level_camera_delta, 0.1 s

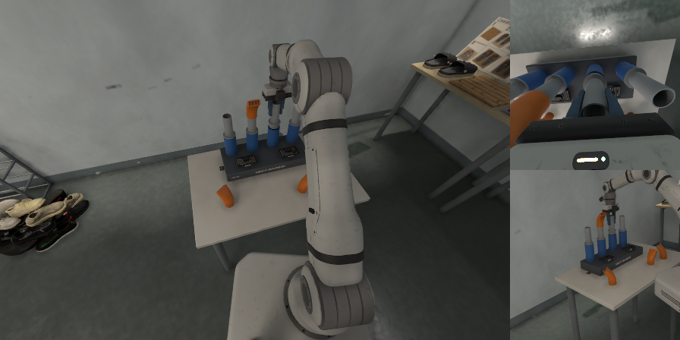R 88 508 718, 0 100 -1, 96 0 28, 36. Base. Camera 753, 0 79 62, 100 0 0

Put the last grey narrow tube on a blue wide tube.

R500504499500485500491 B500500500
